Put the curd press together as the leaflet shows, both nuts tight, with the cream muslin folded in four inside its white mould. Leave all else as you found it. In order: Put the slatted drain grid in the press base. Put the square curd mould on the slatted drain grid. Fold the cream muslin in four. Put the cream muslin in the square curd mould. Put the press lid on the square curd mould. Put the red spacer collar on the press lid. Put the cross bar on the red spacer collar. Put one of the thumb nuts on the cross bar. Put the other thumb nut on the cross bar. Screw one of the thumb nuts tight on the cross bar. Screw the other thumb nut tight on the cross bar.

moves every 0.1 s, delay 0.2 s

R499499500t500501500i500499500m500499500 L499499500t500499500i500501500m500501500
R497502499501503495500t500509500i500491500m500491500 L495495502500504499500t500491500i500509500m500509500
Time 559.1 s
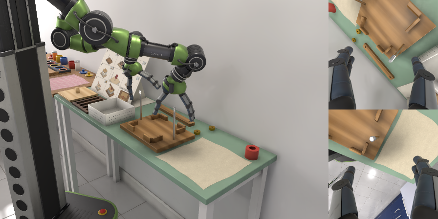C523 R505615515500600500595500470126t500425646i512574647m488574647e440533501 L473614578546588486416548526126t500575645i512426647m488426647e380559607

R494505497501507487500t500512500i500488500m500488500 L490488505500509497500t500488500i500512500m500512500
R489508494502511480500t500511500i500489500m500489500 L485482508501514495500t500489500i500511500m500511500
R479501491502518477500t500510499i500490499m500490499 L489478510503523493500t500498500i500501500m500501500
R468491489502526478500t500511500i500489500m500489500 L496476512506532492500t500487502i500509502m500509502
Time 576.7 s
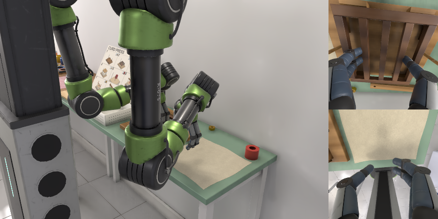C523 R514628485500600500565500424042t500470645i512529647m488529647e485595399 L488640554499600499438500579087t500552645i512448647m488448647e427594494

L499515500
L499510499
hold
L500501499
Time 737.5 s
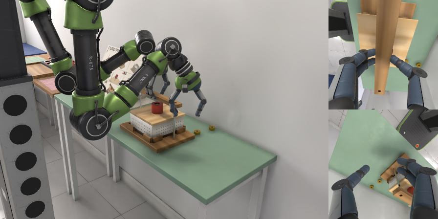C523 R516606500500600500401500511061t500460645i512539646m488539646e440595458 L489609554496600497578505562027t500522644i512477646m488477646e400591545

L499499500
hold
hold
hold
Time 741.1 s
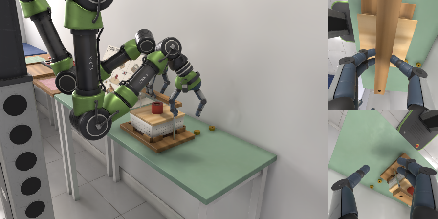C523 R516606500500600500401500511061t500460645i512539646m488539646e440595458 L489607554496600497578505562027t500522644i512478646m488478646e400591545

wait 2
L499501500
L499504499
L499506499500500499500
L498507499
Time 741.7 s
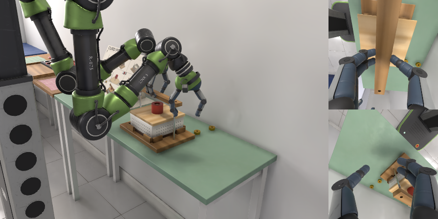C523 R516606500500600500401500511061t500460645i512539646m488539646e440595458 L489608554496600497578505562027t500522644i512478646m488478646e400591545

L498507500
L498507500
L499509500
L499499500
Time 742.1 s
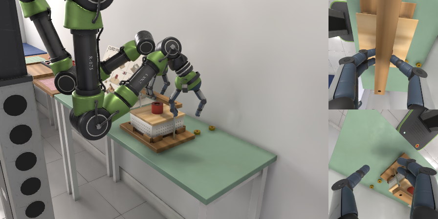C523 R516606500500600500401500511061t500460645i512539646m488539646e440595458 L489609554497600497578504562027t500522644i512478646m488478646e399591545

hold
hold
hold
hold
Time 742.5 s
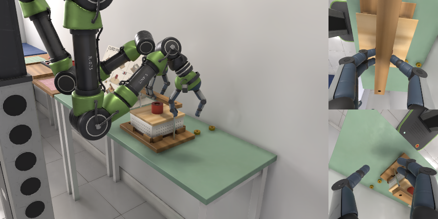C523 R516606500500600500401500511061t500460645i512539646m488539646e440595458 L489609554497600497578504562027t500522644i512478646m488478646e400591545

hold
L498498500
L498496500
L499494500
L499493500
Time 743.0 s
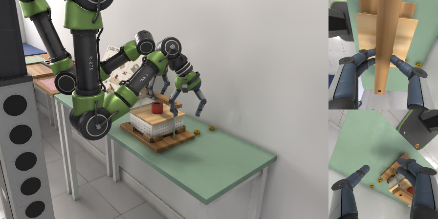C523 R516606500500600500401500511061t500460645i512539646m488539646e440595458 L489609554497600497578504562027t500522644i512478646m488478646e399591545

hold
hold
hold
hold
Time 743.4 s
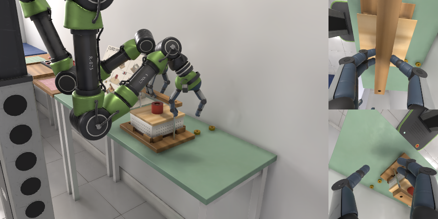C523 R516606500500600500401500511061t500460645i512539646m488539646e440595458 L489607554497600497578504562027t500522644i512478646m488478646e400591545

L498500500
L497501500501501499500
L496503500
L497505500
L497507500
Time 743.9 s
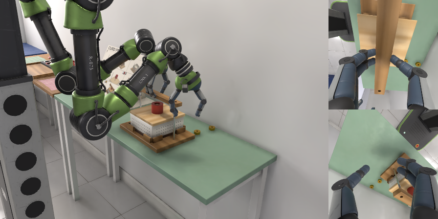C523 R516606500500600500401500511061t500460645i512539646m488539646e440595458 L488608554498600498578503562027t500522644i512478646m488478646e399591545

L498507500
L499507500
L499507499
L499507499
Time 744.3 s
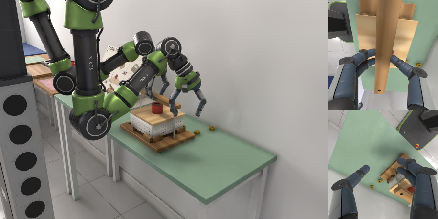C523 R516606500500600500401500511061t500460645i512539646m488539646e440595458 L488610555498600498579503562027t500522644i512478646m488478646e398592545

L499507499
L499507500
L499507500
L499507500
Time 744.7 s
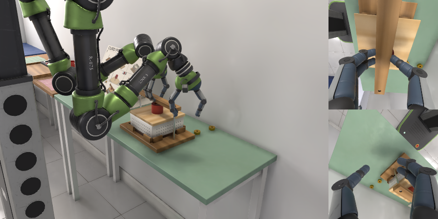C523 R516606500500600500401500511061t500460645i512539646m488539646e440595458 L488613554498600498579503562027t500522644i512478646m488478646e397592545

L499507500
L499505500
hold
hold
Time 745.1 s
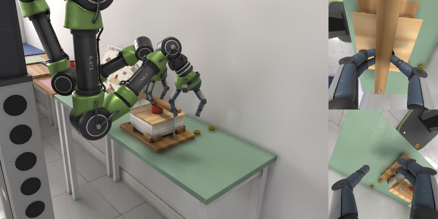C523 R516606500500600500401500511061t500460645i512539646m488539646e440595458 L488615554498600498579503562027t500522644i512478646m488478646e396592545

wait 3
L499500500
Lt500474490i500526489
hold
L499500501
hold
hold
Lt500483495i500516494m500516495
L499499501t500497499i500503499m500503499
Lt500501500i500499500m500499500
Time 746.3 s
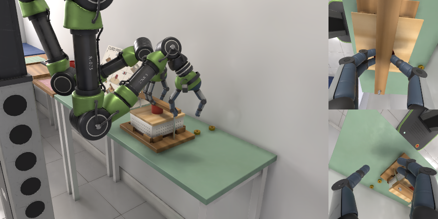C523 R516606500500600500401500511061t500460645i512539646m488539646e440595458 L488615554498600498579503562030t500524645i512477646m488477646e396592545

Lt500502500i500498500m500498500
L499499500t500503500i500497500m500497500
L499498500t500505500i500496500m500496500
Li500496500m500495500
L499496499500499500500t500504500m500497500
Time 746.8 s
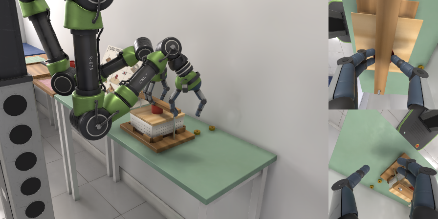C523 R516606500500600500401500511061t500460645i512539646m488539646e440595458 L488615555498600498579503562036t500527645i512474646m488474646e396592545

L499490499500492500500t500502501
L499481500500482500500
L500474500500465500500t500501501i500499501
L502472500500449499500
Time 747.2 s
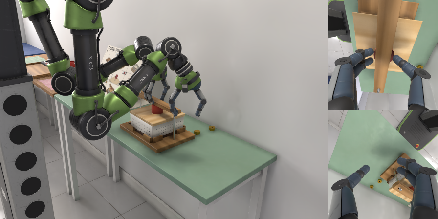C523 R516606500500600500401500511061t500460645i512539646m488539646e440595458 L488613555498600498574503567043t500531645i512471646m488471646e397592545

L506477499499440494500
L508483499497437488500m500499500
L509489499494440477500
L507492499492444467500
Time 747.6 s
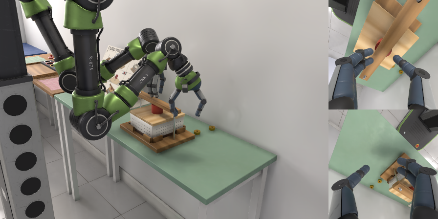C523 R516606500500600500401500511061t500460645i512539646m488539646e440595458 L490605554505600497525502597044t500531646i512470647m488471646e406589543

L506494500488447461500
L506495500483449459500
L507495500476450461500
L509495500470450464500
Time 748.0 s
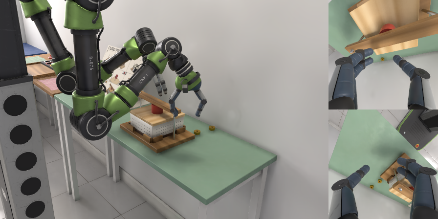C523 R516606500500600500401500511061t500460645i512539646m488539646e440595458 L494603554548588500463520591044t500531646i512470647m488470646e399591543

L510494500464451469500
L511494500458452474500
L511494500454453480500
L513494500450454486500
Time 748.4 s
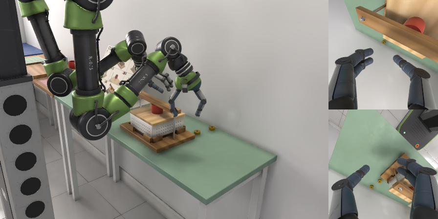C523 R516606500500600500401500511061t500460645i512539646m488539646e440595458 L498601554573569503441560554044t500531646i512470647m488470646e392593545

L515495500449454493500
L518498500448455499500
L521501500449455507500
L523504499451454514500
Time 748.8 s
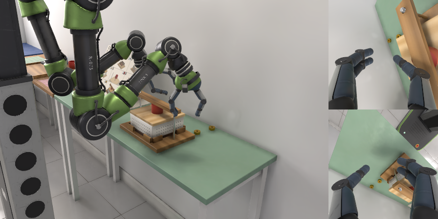C523 R516606500500600500401500511061t500460645i512539646m488539646e440595458 L503599554578562507440578482044t500531646i512470647m488470646e394593547

L525507499456453522500
L527510499462453530500
L529514499469454538500
L531516499475456544500
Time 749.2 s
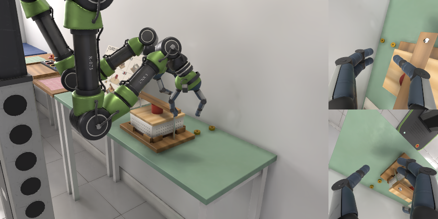C523 R516606500500600500401500511061t500460645i512539646m488539646e440595458 L512603554556583508458537417044t500531646i512470647m488470646e408588551

L533520499482456543500
L535525499487455539500
L537535499491449527500
L539544499494441515500
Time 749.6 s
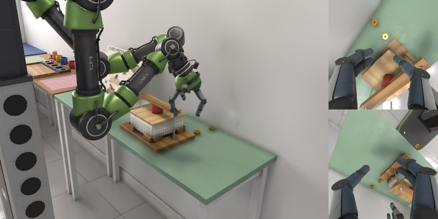C523 R517606500500600500401500511061t500460645i512539646m488539646e440595458 L522611554509599505494505400044t500531646i512470647m488470646e432573555

L534555499498435505500
L527561500500433500500
L516560500501440498500
L508552501501450497500
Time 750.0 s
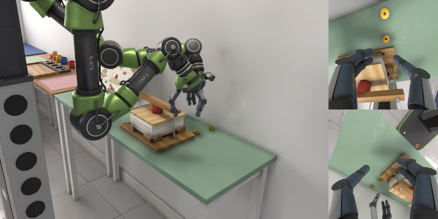C523 R516606500500600500401500511061t500460645i512539646m488539646e439595458 L533627553496600503559505420044t500531646i512470647m488470646e439567555

L502536501501467497500
L500520501
L499508500501493498500
hold
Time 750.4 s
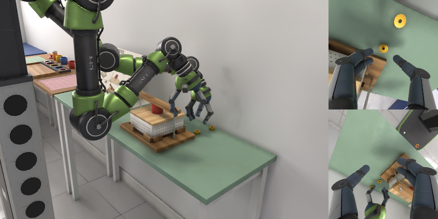C523 R516606500500600500401500511061t500460645i512539646m488539646e439595458 L534638553496600501584504446044t500531646i512470647m488470646e436570553

hold
hold
L497508501t500499500i500501500m500501501
L496517502
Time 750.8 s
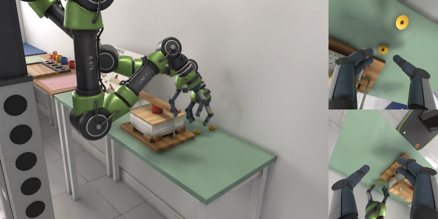C523 R516606500500600500401500511061t500460645i512539646m488539646e440595458 L534639553497600502585503447044t500531646i512470647m488470646e436570552

L495526502501499500500m500501500
L496528502
L497526501
L498521500
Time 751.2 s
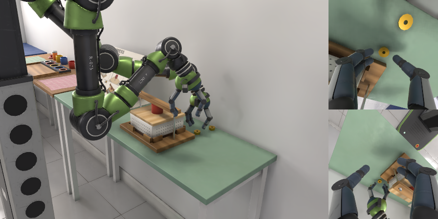C523 R516606500500600500401500511061t500460645i512539646m488539646e440595458 L534646554497600502585504448043t500530646i512471647m488471647e436570552

L498513500
hold
hold
hold
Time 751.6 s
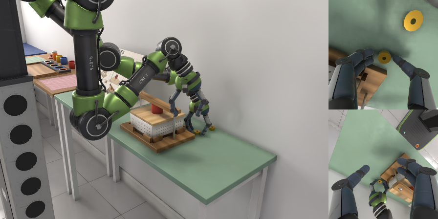C523 R516606500500600500401500511061t500460645i512539646m488539646e440595458 L533651554497600503585504448043t500530646i512471647m488471647e438568553

hold
Rt500492500i500508500m500508500 Lt500491500i500509500m500508500
Rt500484500i500516500m500516500 Lt500487500i500513500m500512500
Lt500487500i500513500m500512500
Rt500491500m500509500 Lt500496499i500504499m500503500
Lt500487495i500510496m500509497
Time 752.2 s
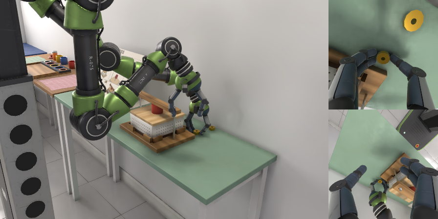C523 R516606500500600500401500511087t500447645i512551647m488551646e440595458 L533651554497600503585504448023t500520646i512480647m488480647e438568553

Lt500476488i500519492m500518493
Lt500473486i500522491m500521491
Lt500473486i500524490m500524490
R503496504 Lt500473486i500525489m500525489
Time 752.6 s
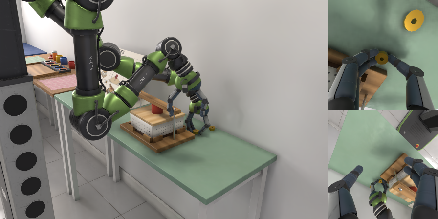C523 R516606500500600500401500511093t500444645i512554646m488554646e440595458 L533651554497600503585504448018t500517644i512482646m488481646e438568553

R511492511 Lm500526489
R523490522 Lt500473486i500525489
R536491533
R544495543500500501500 L499492501500499500500
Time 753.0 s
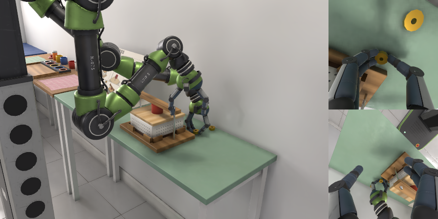C523 R519604502500600500401500511093t500444645i512554646m488554646e444595461 L533651554497600503585504448018t500516644i512482646m488481646e438568553

R548498550 L498478501500497500500
R546502554 L495462506500493499500
R542505557 L488448515500488500500
R535510560501500500500 L480444527500484500500
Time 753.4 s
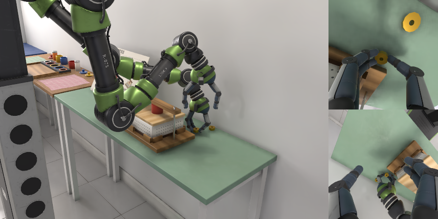C523 R534604517499600499401499511093t500444645i512554646m488554646e460593474 L533646554497600503587504450018t500516644i512482646m488481646e435571552

R528515562 L472448539500481500500
R519522564501500500500 L467457549499480500500
R511527564501500500500 L463466556499480500500
R504533564 L461473560500481501500
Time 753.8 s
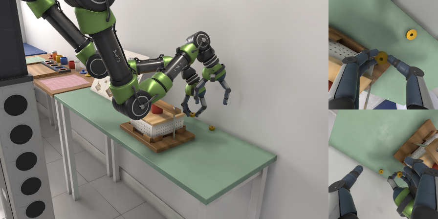C523 R545609539498600500401498511093t500444645i512554646m488554646e470588486 L525629567498600501595503470018t500516644i512482646m488481646e426578555

R499538561501500500500 L459480561500481501500
R497545555 L458488562500480501500
R496552545501500500500 L458496563500480501500
R496555533 L458505562500480501500
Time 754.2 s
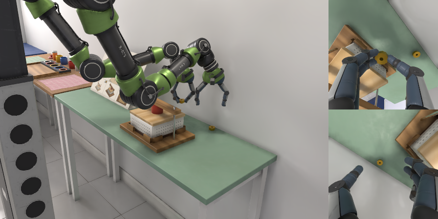C523 R546620556497600500401497511093t500444645i512554646m488554646e474584495 L514623584497600500599503488018t500516644i512482646m488481646e417583560

R497552520501500500500 L459513561500481501500t500474487m500526488
R498539510 L461522558500481500500
R498524503 L463530555500481500500
R499510501501500500500 L470536546501482500500
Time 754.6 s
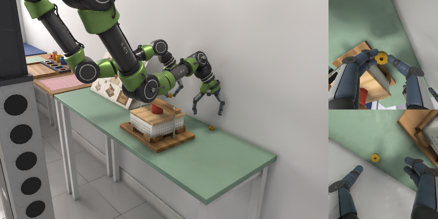C523 R545636565497600500401497511093t500444645i512554646m488554646e475582500 L501626603497600499600503509018t500516644i512482646m488481646e409586564

L478539531501484500500
R499500499 L488533517501488500500
L494521507
hold
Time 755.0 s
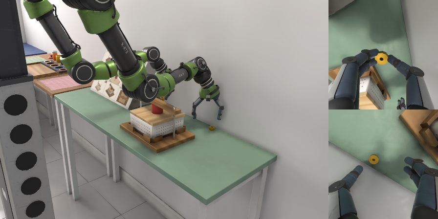C523 R545638565496600500401496511093t500444645i512554646m488554646e475582500 L494638615497600498596503527018t500516644i512482646m488481646e405587566

hold
hold
hold
hold
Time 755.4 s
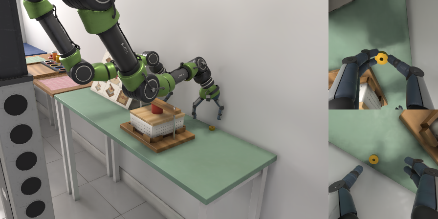C523 R545638565496600500401496511093t500444645i512554646m488554646e475582500 L493640616497600499595503530018t500516644i512482646m488481646e404587565

hold
hold
L500498499
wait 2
R501508499t500503500i500497500m500497500 Li500525488m500527487
R503517498t500512501i500491501m500491501 L499499499
R503526497t500504501i500497501m500497501
R503529498t500513500i500490500m500490500
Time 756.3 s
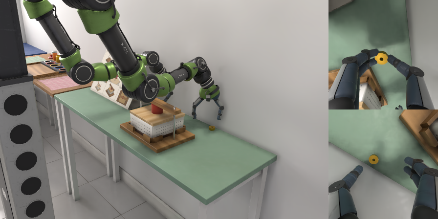C523 R545640565496600500401496511090t500446645i512553646m488553646e475581500 L493640616497600499595503530018t500516644i512482646m488481646e405587565

R501527498t500497500i500501500m500501500
R501521499
R500513499
hold
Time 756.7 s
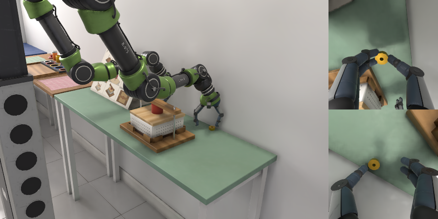C523 R546649565496600500401496511076t500453646i512547647m488547647e476581500 L493640616497600499595503530018t500517644i512482646m488481646e404587565

hold
hold
hold
Rt500507500i500493500m500493500
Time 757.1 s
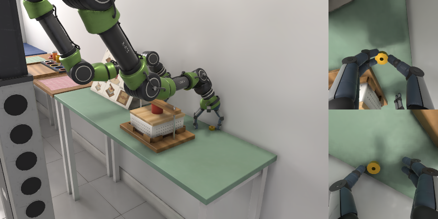C523 R547651565496600500401496511084t500449646i512550647m488550647e476581500 L493640616497600499595503530018t500517644i512482646m488481646e404587565

Rt500510500i500489500m500489500
Rt500510500i500489500m500489500
Rt500511500i500489500m500489500
Rt500511500i500488500m500488500
Rt500512499i500488499m500488499
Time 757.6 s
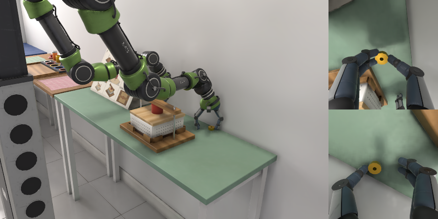C523 R547651565496600500401496511058t500462646i512537647m488536647e476581500 L493640616497600499595503530018t500517644i512482646m488481646e404587565

Rt500513499i500487499m500487499
R499499499t500513500i500487500m500487500
Rt500512500i500488500m500488500
Rt500503499i500498499m500498499
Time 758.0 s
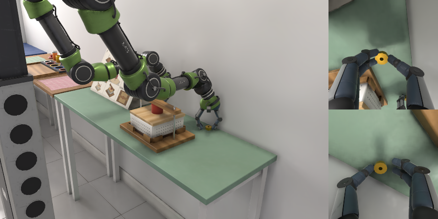C523 R547651565496600500401496511031t500475646i512523646m488523646e476581500 L493640616497600499595503530018t500517644i512482646m488481646e404587565

Rt500513495i500490497m500490497
Rt500524488i500483493m500481492
Rt500530484i500478490m500474489 Lt500474488i500525489m500527487
Rt500525488i500481492m500476490
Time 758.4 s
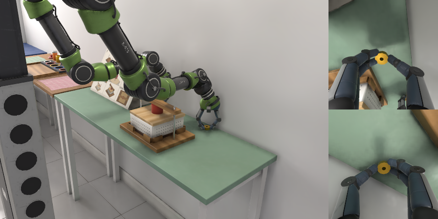C523 R546651565496600500401496511019t500482644i512516645m488520646e476581500 L493640616497600499595503530018t500517644i512482646m488481646e404587565

Rt500518492i500485494m500480492
Rt500517494m500480493
Rt500517493
Rt500518493
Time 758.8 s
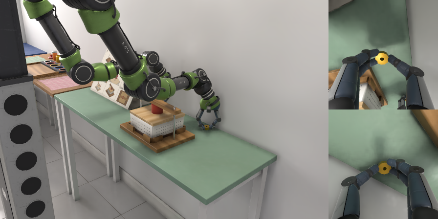C523 R546651565496600500401496511018t500483643i512516645m488520646e476581500 L493640616497600499595503530018t500517645i512483646m488482646e404587565

hold
Li500523490m500525488
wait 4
R499494499500498500500
R499485499500494500500
